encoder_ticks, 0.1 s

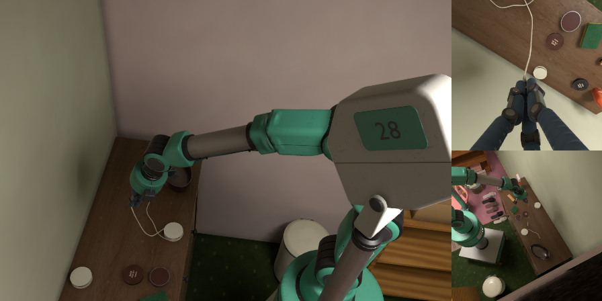R joints -27 -6 27 103 -1 37 -84, 621 296 1190, 30 14 -94, -88 -34 -33, 4. Torso joints 151. Camera -114 807 2440, 41 -53 -74, -73 -68 8
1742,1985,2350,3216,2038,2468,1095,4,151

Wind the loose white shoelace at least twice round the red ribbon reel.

1725,1931,2362,3281,2046,2462,1103,0,151
